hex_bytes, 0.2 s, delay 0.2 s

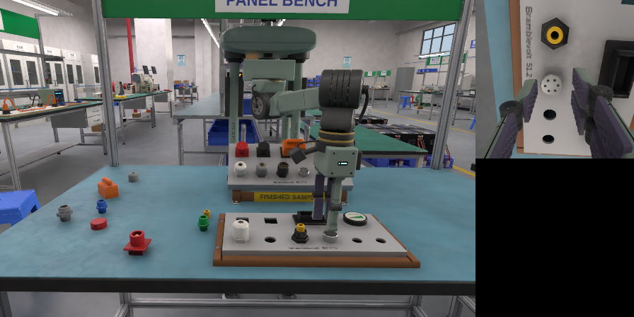R 181 261 540, -1 100 0, -6 0 100, 37. Base. Camera 336, 0 26 97, 100 -1 0

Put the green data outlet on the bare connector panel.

A0F9287B1800800800B15800800800
